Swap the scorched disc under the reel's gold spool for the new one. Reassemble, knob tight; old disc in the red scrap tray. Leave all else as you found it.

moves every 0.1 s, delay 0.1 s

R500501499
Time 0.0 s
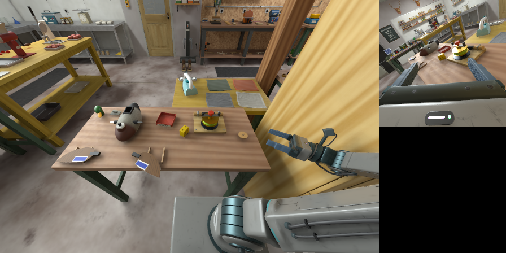C546 R583603335417507556555533577110e592535255

R497499501
R491496505499500499500
R481491513497500498500
R473487523495500497500
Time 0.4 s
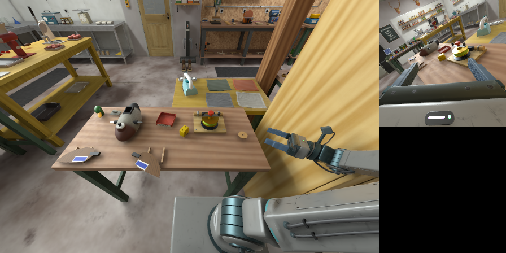C546 R579601338417509555555534576110e588533257

R467484535493501495500
R465483545490501493500
R463484551489501491500
R463486554488501490500e475492523
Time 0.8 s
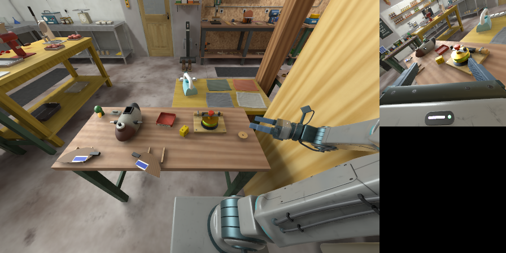C546 R567595352419522554558537572110e576527263

R463490554486502487500e480495521
R463494553484503485460
R461499551482504482460
R460505548480504478460
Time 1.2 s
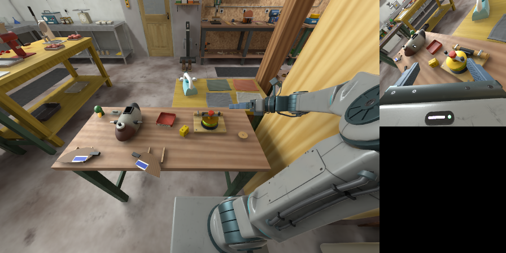C546 R551592374426547548567540563089e564523271

R464509541479504476476
R470513533480504476500
R477518525480505475500
R481522519479505473500
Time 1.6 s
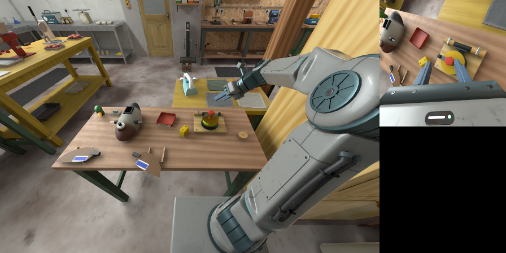C546 R536597391454583530583529547049e560525287

R485524513479505472500
R489525507480505471500
R493522502484505476500
R496516499489503483500
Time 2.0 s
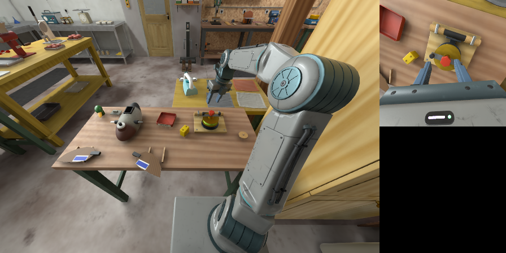C546 R531605395487599509592509537049e555529301

R499509497493502490500e484510523
R500504497496501495500e485507516
R500502498499500498500e490505511
hold
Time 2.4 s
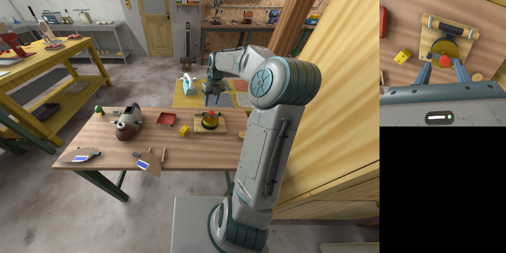C546 R530608395500600500594500534049e548532308

R501500498500500500500
hold
hold
hold
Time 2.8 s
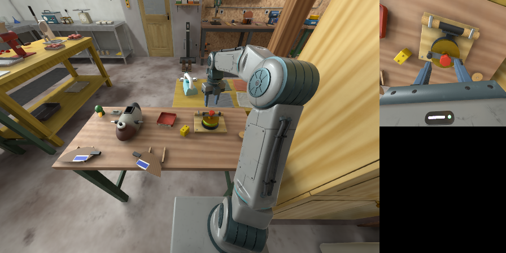C546 R530608395500600500594500534049e548532309

hold
hold
hold
hold
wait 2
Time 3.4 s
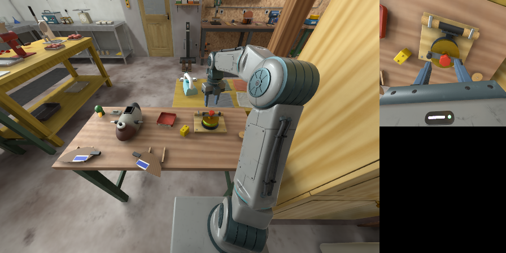C546 R530608395500600500594500534049e548532309

hold
hold
hold
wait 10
R506503493500500500496
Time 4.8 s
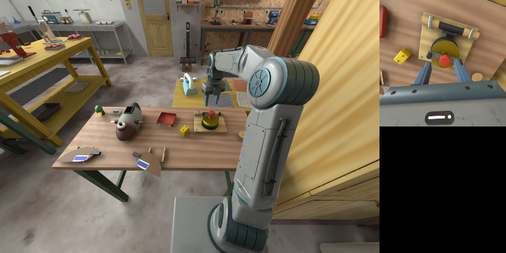C546 R530608395500600500594500534049e548532309

R510506488
R509511489
R505516494
R502519498
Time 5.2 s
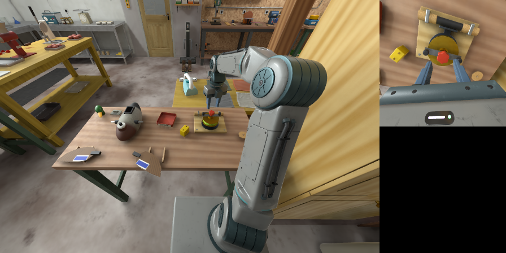C546 R533612392500600500594500534045e549531307

R502519499
R501518498
R501518499e494506512
R501515499
